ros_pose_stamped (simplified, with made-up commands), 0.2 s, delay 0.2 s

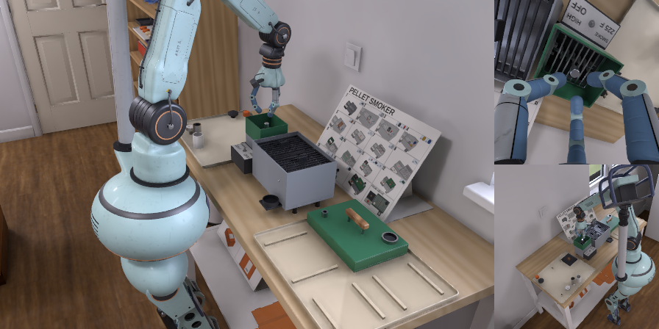R 377 112 220, -7 4 -100, 1 100 4, 31, tips 0 -23 146, 21 12 146, -20 12 146. Base. Camera -236 -1088 786, 36 79 -50, 91 -41 -1
pose: {position: {x: 0.3774, y: 0.1118, z: 0.2200}, orientation: {x: -0.005, y: -0.999, z: -0.022, w: 0.033}}
gripper: {position: 0.0308}
thumb: {thumb_x: 0.0000, thumb_y: -0.0234, thumb_z: 0.1465}
index: {index_x: 0.0205, index_y: 0.0116, index_z: 0.1463}
middle: {middle_x: -0.0201, middle_y: 0.0116, middle_z: 0.1461}
base: {forward: 0.0000, left: 0.0000, turn_left: 0.000}

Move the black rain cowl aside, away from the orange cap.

pose: {position: {x: 0.3773, y: 0.1117, z: 0.2199}, orientation: {x: -0.005, y: -0.999, z: -0.022, w: 0.033}}
index: {index_x: 0.0204, index_y: 0.0114, index_z: 0.1462}
middle: {middle_x: -0.0210, middle_y: 0.0121, middle_z: 0.1463}
base: {forward: -0.0075, left: 0.0160, turn_left: 0.000}
